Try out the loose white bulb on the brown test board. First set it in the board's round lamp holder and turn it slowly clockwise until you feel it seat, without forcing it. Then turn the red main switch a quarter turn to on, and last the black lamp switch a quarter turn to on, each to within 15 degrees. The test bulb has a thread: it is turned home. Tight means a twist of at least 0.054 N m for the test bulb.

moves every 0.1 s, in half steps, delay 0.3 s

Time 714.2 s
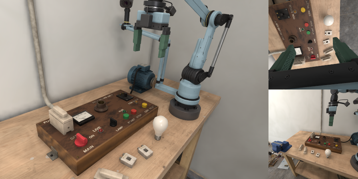C525 R514534398500600500577500436094

hold
R504510495500494500500
R513526491500486500480
R523548485500476500500
R532570476500468500500
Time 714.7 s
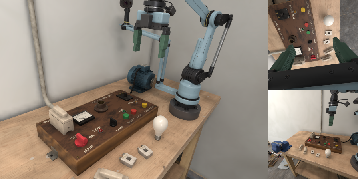C525 R515534397500600500578500437094

R539584470500462500500
R542592469500460500500
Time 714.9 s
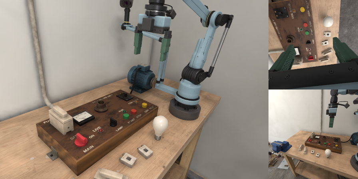C525 R517539396500600500583500444094

R542596469500460500500
R541598471499460497500
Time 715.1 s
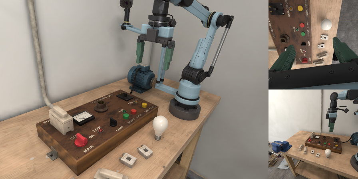C525 R521548393499600500590501456086

R535596475499460497500
R528592478500460500500
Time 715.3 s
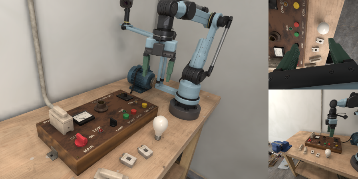C525 R525558390499600500595501469074

R522582482500460500500
R517568488500460500500
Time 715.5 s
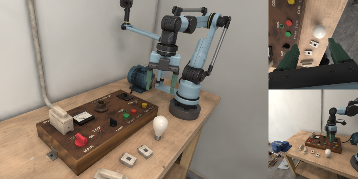C525 R529569387500600500599500483074

R510550494498464499500
R504534497498472499500
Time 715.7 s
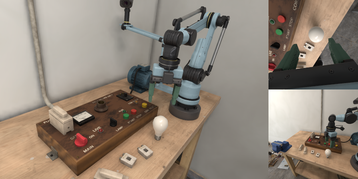C525 R532578385500600500600500498074

R500520500500484500500
R500508500
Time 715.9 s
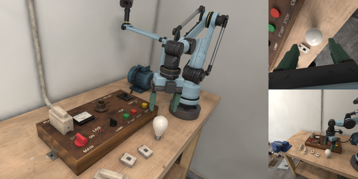C525 R533584384500600500599500512074

hold
hold
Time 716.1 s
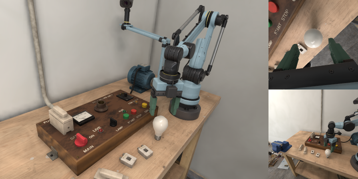C525 R533586384500600500598500519074

R500510500500494500500
R500524500500486500500
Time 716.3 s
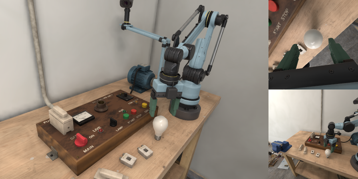C525 R533586384500600500598500519074

R500536500500478500500
R500544500500472500500
R500546500500468500500
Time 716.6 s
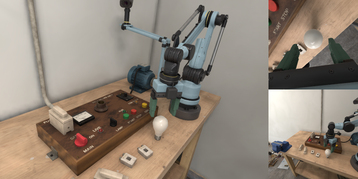C525 R533588384500600500597500522074

R500546500500470500500
R500542500500476500500
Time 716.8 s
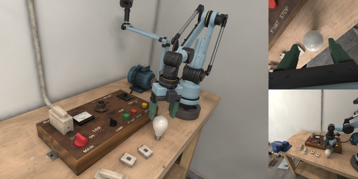C525 R533592384500600500595500531074

R500534500500482500497
R500524500500490500496
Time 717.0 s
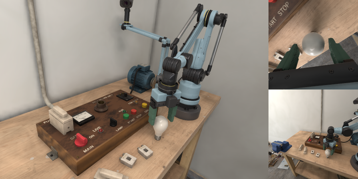C525 R533597384500600500591500542074

R500518500
R500510500500500500497
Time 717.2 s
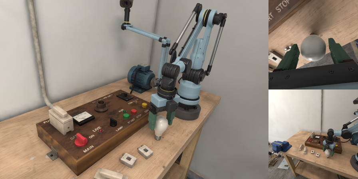C525 R533601384500600500587500549074

hold
R500500500500500500497
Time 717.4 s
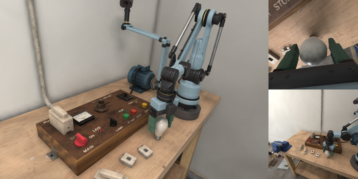C525 R533604384500600500586500552070

hold
R500500500500500500497
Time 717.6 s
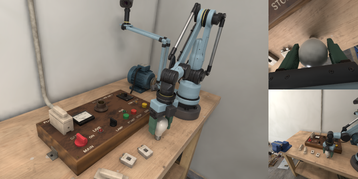C525 R533604384500600500586500552067

hold
R500500500500500500497
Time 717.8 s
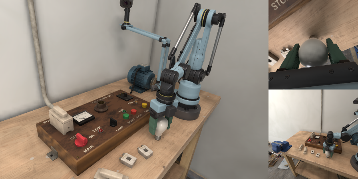C525 R533604384500600500586500552064

hold
R500492500
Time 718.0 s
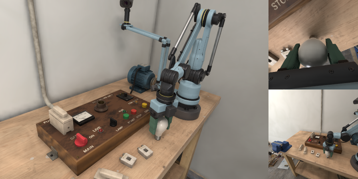C525 R533604384500600500586500552060

R500478500
R496456503500498500500
R491432505500490500500
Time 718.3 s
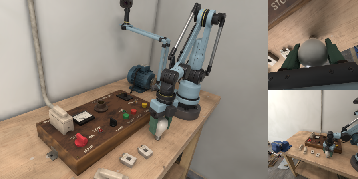C525 R533604384500600500586500552060

R483416507500480500500
R470408512500472500500
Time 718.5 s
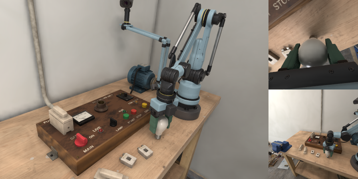C525 R533601384500600500585500552060

R453412519500466500500
R436424527500462500500
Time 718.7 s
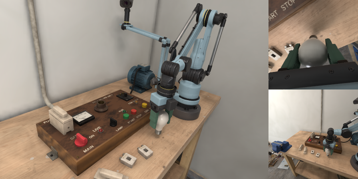C525 R532593385500600500583500556060

R424440532500460500500
R413456538500462500500
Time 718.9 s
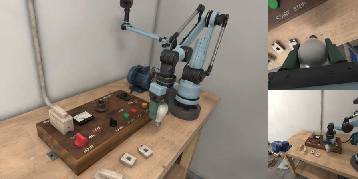C525 R528583386500600500576500565060

R407472539500462500500
R402486541501462503500
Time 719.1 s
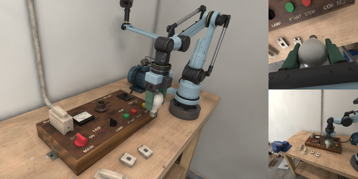C525 R521576389500600500567500575060

R400496540501462503500
R399500542501462503500
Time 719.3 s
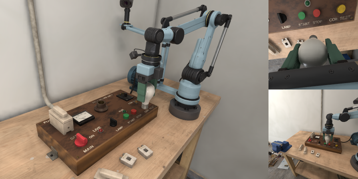C525 R512572393501600500556500583060

R403502539500462500500
R408504538500462500500
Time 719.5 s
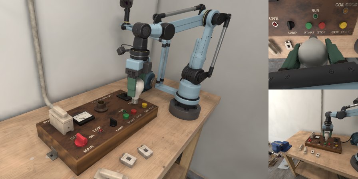C525 R502571397500600500544500590060

R422504533501462503500
R433506527501462503500
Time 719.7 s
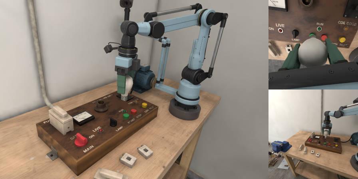C525 R491571401500600500531500595060

R450510520499464502500
R466512515500472500500
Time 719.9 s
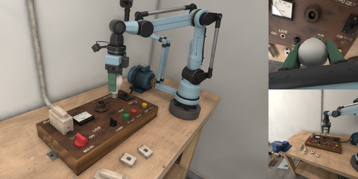C525 R482571405501600500518500598060

R483510507502482501500
R492504503
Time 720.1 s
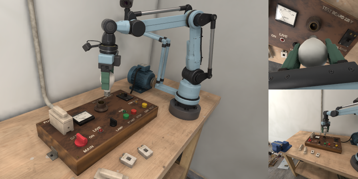C525 R476572408501600500504500600060

R497502501499498502500
hold
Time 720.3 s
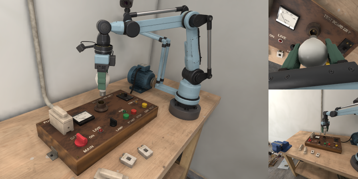C525 R473573409501600500495500600060

R500500500500500500500
R501504498
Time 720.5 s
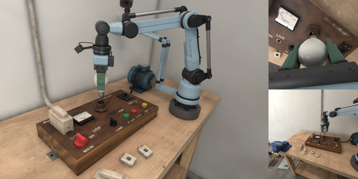C525 R472573409500600500492500600060

R501514498
R501524498
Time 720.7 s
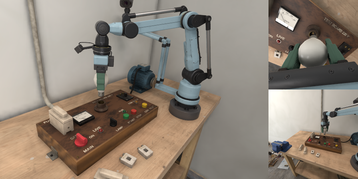C525 R472573409500600500492500600060

R501528498
R501530498
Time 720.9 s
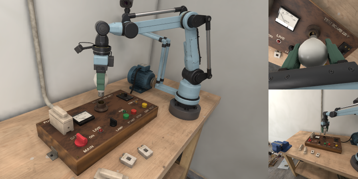C525 R472574409500600500492500600060

R500530500
R500528500
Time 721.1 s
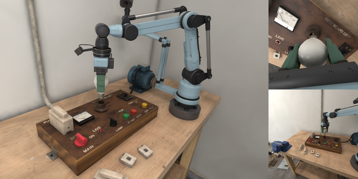C525 R473577409500600500492500600060

R500524500
R500520500
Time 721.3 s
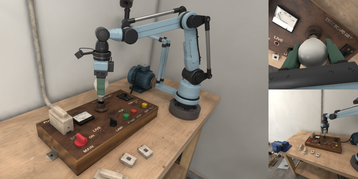C525 R473580409500600500492500600060

R500514500
R500510500
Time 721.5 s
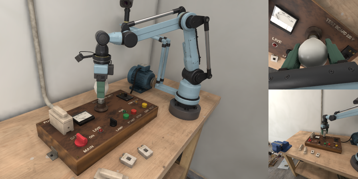C525 R473583409500600500492500600060

hold
hold
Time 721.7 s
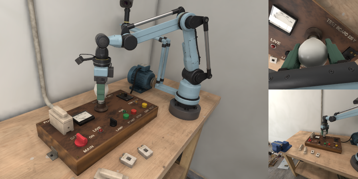C525 R473585409500600500493500600060

R501506498500512500500
R501506498500528500500
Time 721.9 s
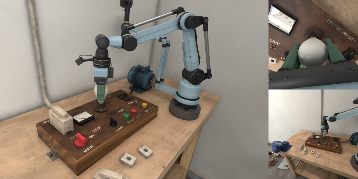C525 R473585409500600500493500600060

R501504498498546499500
R501504498498560499500
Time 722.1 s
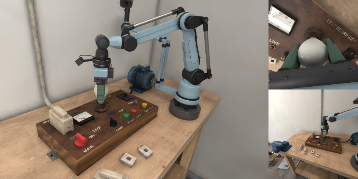C525 R473585409500600500493500600060

R501504498500572500500
R501504498500580500500
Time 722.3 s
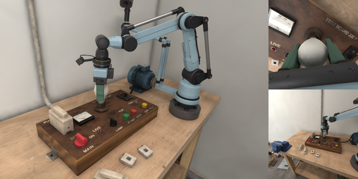C525 R473585409500600501506499600060

R500504500500584500500
R500504500500584500500
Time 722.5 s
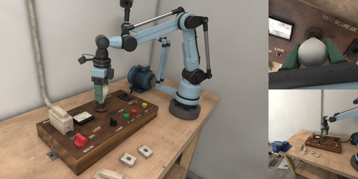C525 R473586409500600500529500596060

R500504500500586500500
R500504500500584500500
